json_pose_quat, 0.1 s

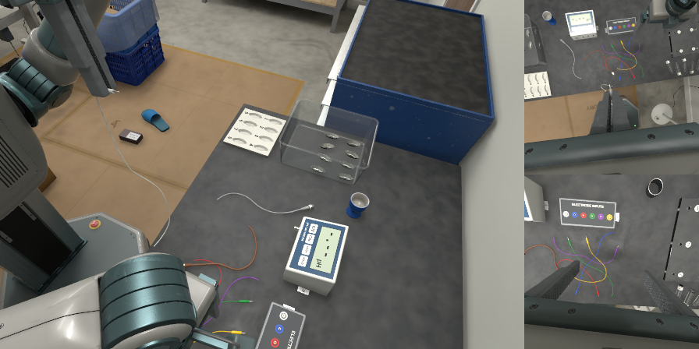R 717 -104 210, 0 0 -100, 0 -100 0, 128. L 487 101 480, 20 -6 -98, 7 -99 8, 5. Camera 829 -142 760, -23 57 -79, 90 43 5
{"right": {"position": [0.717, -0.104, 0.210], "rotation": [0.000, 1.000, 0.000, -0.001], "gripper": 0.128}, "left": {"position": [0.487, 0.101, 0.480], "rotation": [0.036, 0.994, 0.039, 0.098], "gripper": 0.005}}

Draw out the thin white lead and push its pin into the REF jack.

{"left": {"gripper": 0.000}}
